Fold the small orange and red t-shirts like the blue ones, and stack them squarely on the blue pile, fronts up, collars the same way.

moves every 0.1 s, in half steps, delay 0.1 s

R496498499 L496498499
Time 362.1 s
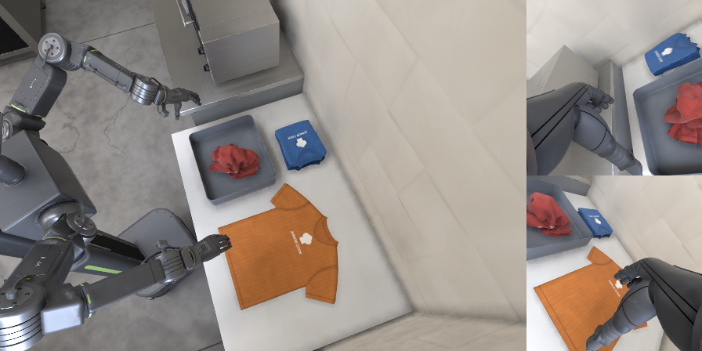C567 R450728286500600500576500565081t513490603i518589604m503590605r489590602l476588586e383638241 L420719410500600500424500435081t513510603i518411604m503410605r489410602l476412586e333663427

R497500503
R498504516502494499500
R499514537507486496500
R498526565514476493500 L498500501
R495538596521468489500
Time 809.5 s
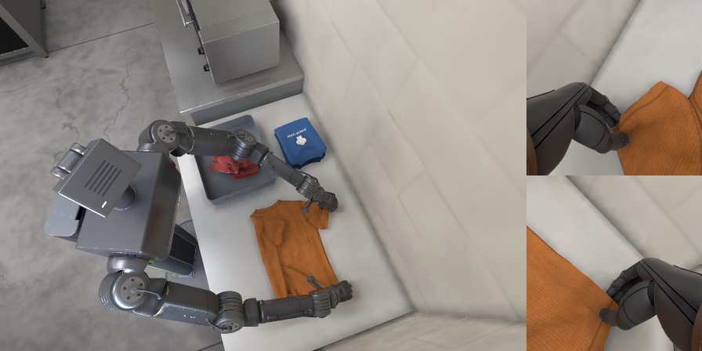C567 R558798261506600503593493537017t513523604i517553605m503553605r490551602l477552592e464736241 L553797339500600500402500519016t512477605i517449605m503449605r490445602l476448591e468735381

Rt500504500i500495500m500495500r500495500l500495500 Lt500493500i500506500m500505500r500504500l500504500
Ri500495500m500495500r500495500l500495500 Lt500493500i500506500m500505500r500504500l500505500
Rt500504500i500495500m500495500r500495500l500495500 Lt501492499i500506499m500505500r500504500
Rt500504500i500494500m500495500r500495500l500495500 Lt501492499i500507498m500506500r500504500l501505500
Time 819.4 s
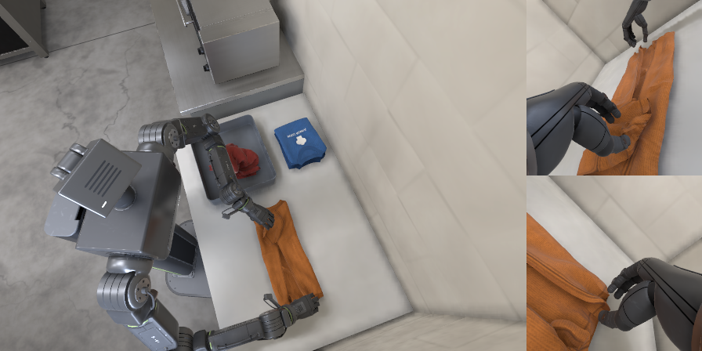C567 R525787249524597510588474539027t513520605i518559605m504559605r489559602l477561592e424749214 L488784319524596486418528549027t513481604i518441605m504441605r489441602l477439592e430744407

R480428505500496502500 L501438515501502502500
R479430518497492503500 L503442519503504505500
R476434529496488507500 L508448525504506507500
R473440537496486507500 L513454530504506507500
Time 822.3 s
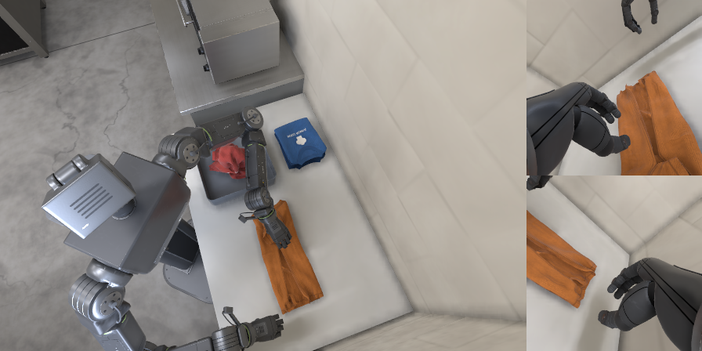C567 R493764232514599503596486524027t513520605i518559605m504559605r489559602l477561592e396747206 L501766297510598485444518581027t513481604i518441605m504441605r489441602l477439592e476724398

hold
hold
hold
hold
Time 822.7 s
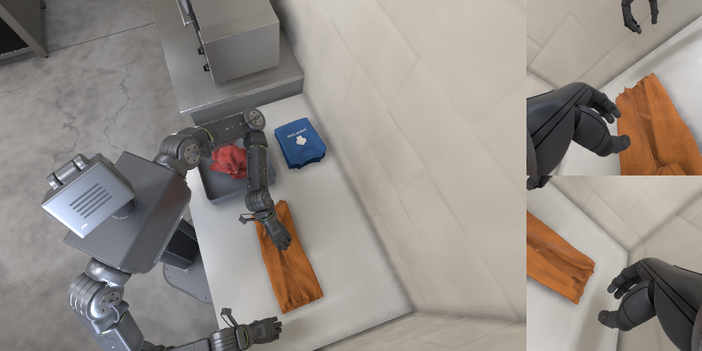C567 R493764232513599503596486524027t513520605i518559605m504559605r489559602l477561592e396747206 L501767297510598485444518581027t513481604i518441605m504441605r489441602l477439592e476724398

R494500517500496500500t500499500m500501500r500501500l500501500 L502498511t500501500i500498500m500498500r500498500l500498500
R491500537500490500500t500496500i500504500m500504500r500505500l500504500 L506500524502500500500t500503500i500497500m500497500r500497500l500497500
R486500567500482502500 L513502540
R481502586497476503500m500503500 L518502554503500503500
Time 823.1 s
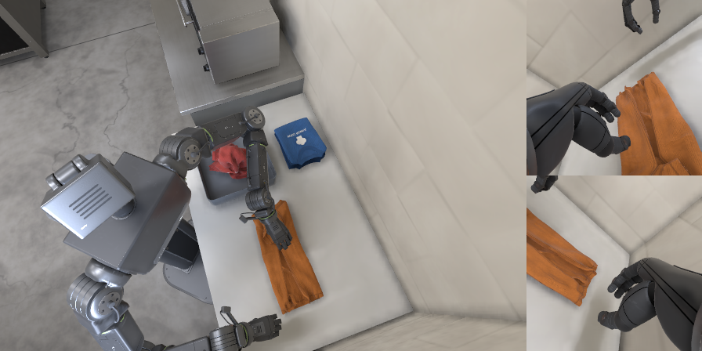C567 R492764235513599504595486526031t512518605i518561605m504561605r489562602l477564592e396747206 L502767299510598486444517581031t513482604i518439605m504439605r489439602l477437592e476723399

R479504602497472503500 L520504561503500503500
R478506608497470503500e527502507 L521506565505500503500
R477508610499470504500e531500508 L519510564
R478510608500468502500e533500510 L518510562505500503500
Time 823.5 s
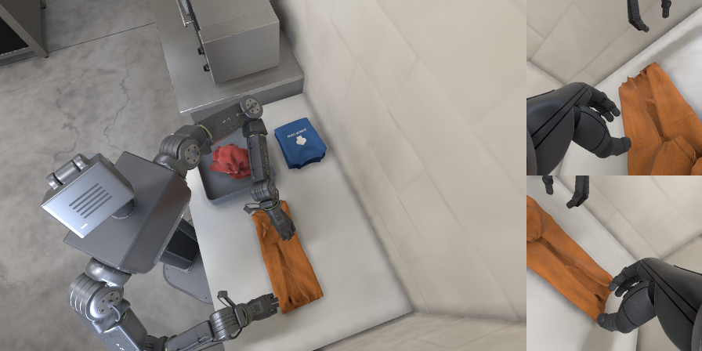C567 R489765250511599503591489540035t512516605i518563605m504563605r489564602l477565592e399749209 L505767308508599488444515582033t513483604i518438605m504438605r489438602l477436592e474716405

R478512608500468502500e539498510 L514512559
R478514608499468504500e542500514 L513514557505500503500
R478514608499470504500e544504523 L513516557505500503500
R478516606499470504500 L511516554505500503500
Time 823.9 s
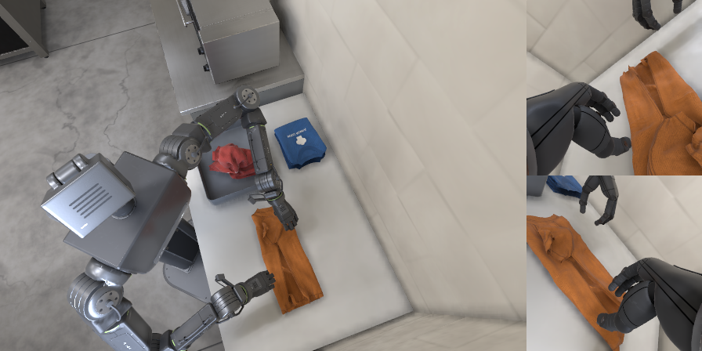C567 R486767269508600504582491557035t512516605i518563605m504563605r489564602l477565592e407749211 L508770319506599490444511582033t513483604i518438605m504438605r489438602l477436592e472706410

R478518606499468504500e542510537 L509518554505500503500
R480518606500468502500e552500531 L508518553
R480520606497468503500e554498534 L504520550505500503500
R480522606497468503500e552502541 L503520548
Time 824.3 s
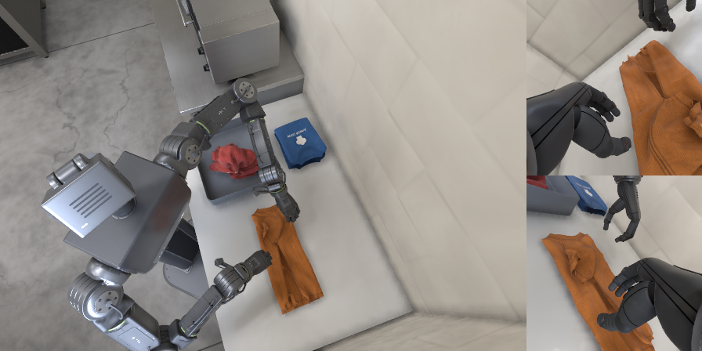C567 R483770286506600504572493570035t512516605i518563605m504563605r489564602l477565592e414750217 L510773327505600493444509582033t513483604i518438605m504438605r489438602l477436592e470701413

R480522606497468503500 L501522546505500503500
R480524606500468502500 L500522543506500501500
R483526605500470502500e554496550 L498524543505500503500
R483530605498472501500e556490551 L496526540505500503500
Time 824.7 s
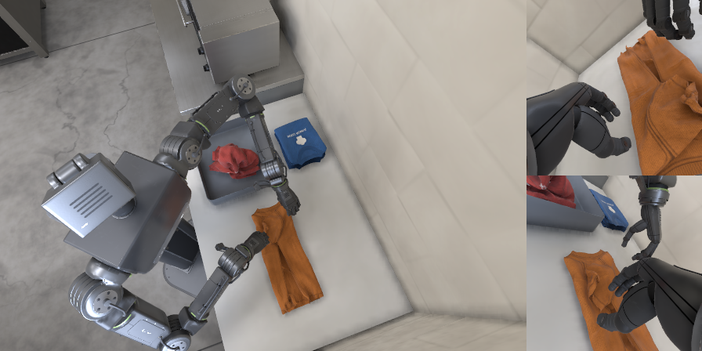C567 R480774300503600504560495580035t512516605i518563605m504563605r489564602l477565592e420750223 L510776334503600495444506583033t513483604i518438605m504438605r489438602l477436592e469699414

R484534601495472503500 L495528538505500503500
R484540601495472503500 L495532536
R484544599497472503500 L491534535506500501500
R485544595498474501500 L490536533
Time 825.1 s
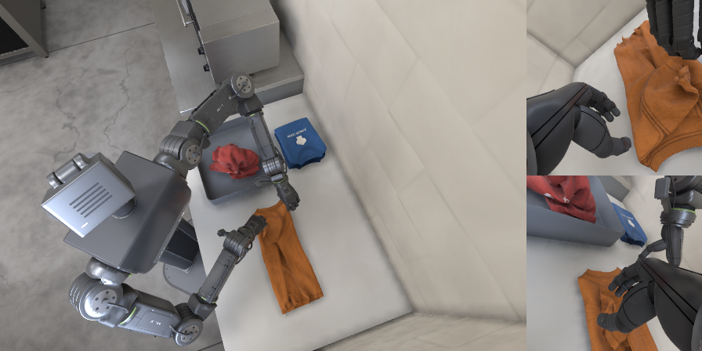C567 R478780317501600502548498588035t512516605i518563605m504563605r489564602l477565592e428749232 L510781340502600497444503583033t513483604i518438605m504438605r489438602l477436592e468697415

R488540582498478501500 L489530526503500503500
R490532566498484501500e527492550 L491526520503500503500
R492520541498490500500e521492530
R495510519500494500500
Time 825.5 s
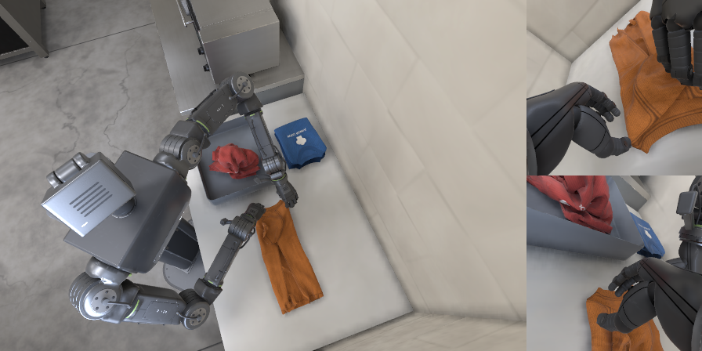C567 R477786329500600500537500593035t512516605i518563605m504563605r489564602l477565592e432749242 L509786344500600499444501583033t513483604i518438605m504438605r489438602l477436592e467697415

hold
hold
hold
hold
R496506499e504496499 L498506501
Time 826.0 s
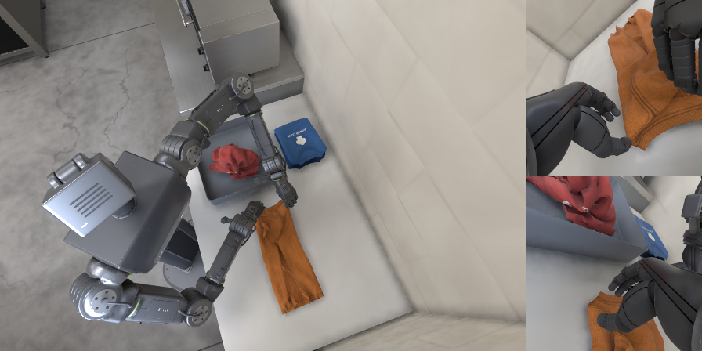C567 R476787331500600500535500594035t512516605i518563605m504563605r489564602l477565592e434748244 L508787344500600500444500583033t513483604i518438605m504438605r489438602l477436592e467698415

R496514499e507494496 L496514501
R496528499e512490493 L495528503
R496538499e507494496 L495536505
R497544497 L494542507
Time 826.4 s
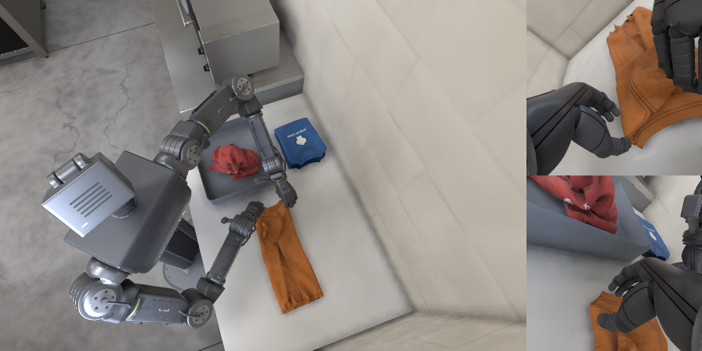C567 R476789331500600500535500594035t512516605i518563605m504563605r489564602l477565592e434748243 L508789345500600500444500583033t513483604i518438605m504438605r489438602l477436592e467699415

R497544497 L494544507
R497540497 L492540506
R496532499 L493532502
R496520499
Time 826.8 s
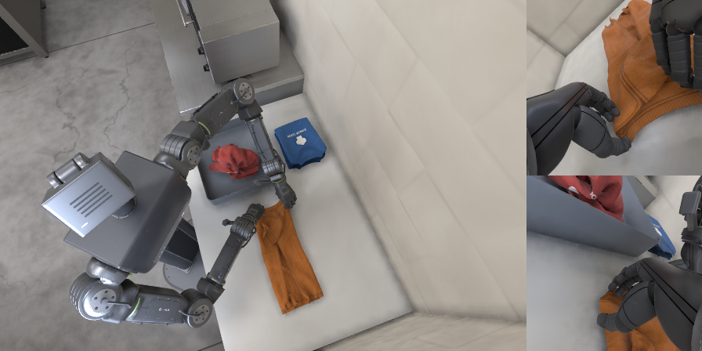C567 R476796331500600500535500593035t512516605i518563605m503563605r489564602l477565592e434748243 L508796346500600500444500583033t513483604i518438605m504438605r489438602l477436592e467703414

hold
L496506501
hold
hold
Rt500504500i500497500m500498500r500497500l500499500 Lt500498500i500502500m500502500r500503500l500503500
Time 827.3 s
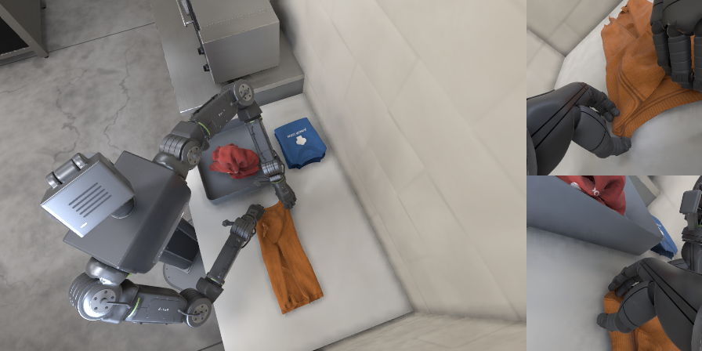C567 R476798331500600500535499593035t512516605i518563605m503563605r489564602l477565592e433748244 L508797346500600499444501583032t513483604i517438605m504438605r489438602l477436592e467704414

Rt500506500i500495500m500495500r500495500l500497500 Lt500495500i500504500m500505500r500505500l500506500
Ri500495500 Lr500505500
Rt500505500i500494500m500496501r500495500l500496500 Lt500496500m500505500r500505500l500505500
Rt500504500i500494500m500496501r500495500l500496500 Lt500497500i500503500m500505500r500505500l500505500
Rt500504500i500494500m500496501r500495500l500496500 Lt500497500i500503500m500505500r500505500l500505500
